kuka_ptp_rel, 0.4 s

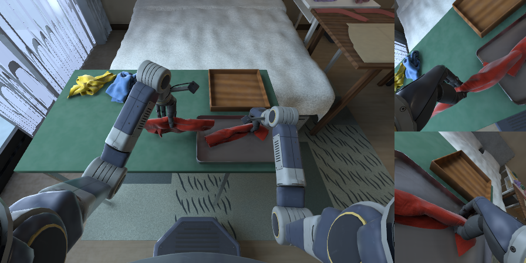R joints 27 18 -23 87 12 -68 -8, 521 -240 820, 0 0 -100, 100 7 0, 8, tips 15 31 124, 21 54 126, 4 53 126, -13 47 122, -28 49 109. L joints 9 40 -35 87 17 -107 28, 472 95 917, -37 0 -93, -93 0 37, 0, tips 15 -35 126, 23 -51 126, 4 -50 125, -13 -48 122, -28 -49 109. Torso joints 600. Base. Head 0 57. Camera 72 0 1452, 56 0 -83, 0 -100 0

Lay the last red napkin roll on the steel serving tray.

R: PTP_REL {A1 -1.48, A2 0.02, A3 0.09, A4 -0.03, A5 -4.30, A6 0.42, A7 7.08}
R: GRIP(5.2)
